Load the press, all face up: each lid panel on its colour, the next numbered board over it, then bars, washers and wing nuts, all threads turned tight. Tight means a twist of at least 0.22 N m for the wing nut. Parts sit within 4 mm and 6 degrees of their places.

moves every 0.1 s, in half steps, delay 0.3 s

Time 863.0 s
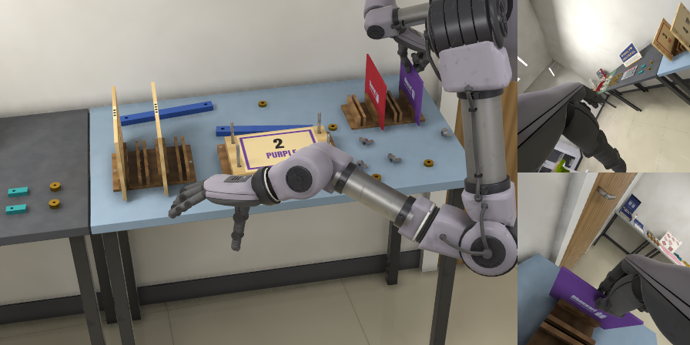C535 R595777752500600500599500517002t515537625i521554626m505555625r489540566l473538559e633702703 L473734539455589489582536455096t515512623i526395624m505394625r484394622l460398603e588721510

R500472500i499488496r500500497l500500498
R500456500i499488495l500500498
R502456501r500500497l500500498
R500466500m500490495r500500497l500500498
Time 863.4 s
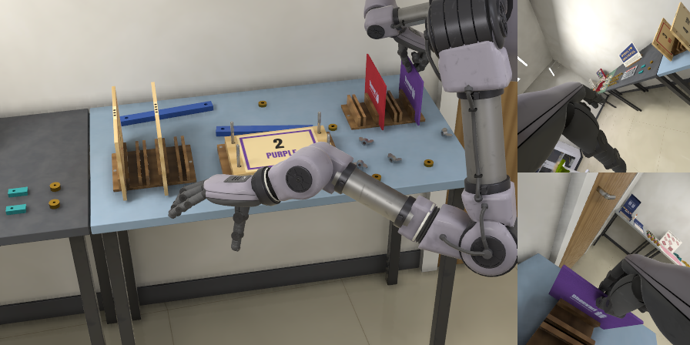C535 R595777752500600500599500517000t514540624i521554625m505554625r489540563l473538557e634701704 L473734539455589489582536455096t515512623i526395624m505394625r484394622l460398603e588721510

R498482499
Rr500501497l500501498
hold
hold
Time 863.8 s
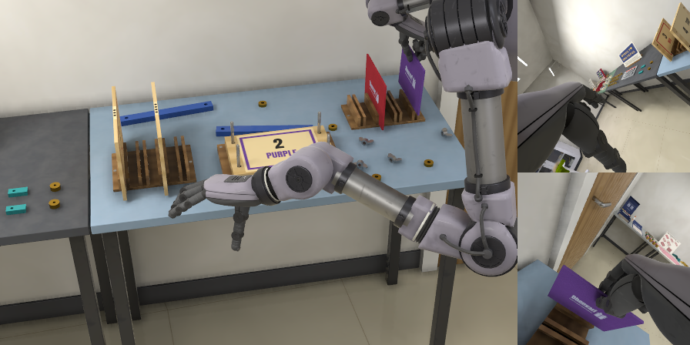C535 R596768752500600501599500517000t514540624i521554625m505554624r489540560l473538554e637692710 L473734539455589489582536455096t515512623i526395624m505394625r484394622l460398603e588721510

R491482505504490498500r500501499l500501499
R478460511510476498500
R461432512515460494500
R450414511519448492500r500501499l500501499
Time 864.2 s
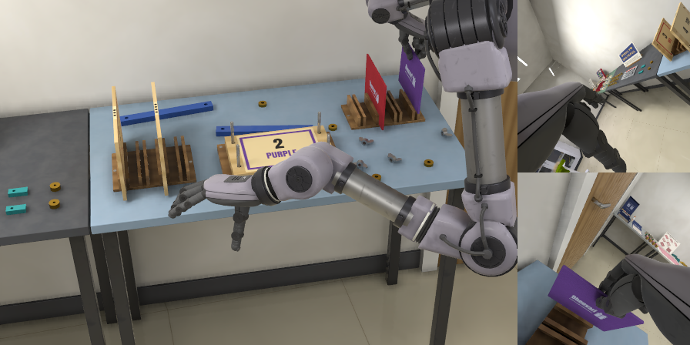C535 R595768752500600500599500517000t514540624i521554625m505554624r488541557l473538552e638691711 L473734539455589489582536455096t515512623i526395624m505394625r484394622l460398603e588721510

R438408506521442494500
R435410501519438492500
R431422493515436491500
R428432487512434489500
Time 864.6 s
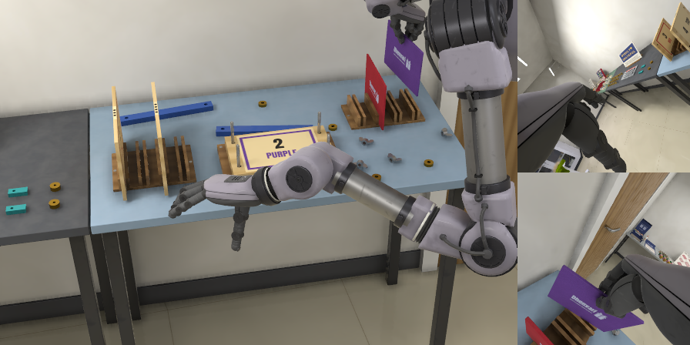C535 R588754755502599512590493543000t514540624i521554625m505554624r488542556l472539552e639687714 L473734539455589489582536455096t515512623i526395624m505394625r484394622l460398603e588721510

R429448483505436488500
R427460476502434488500
R429472470499436489500
R426480460499434489500
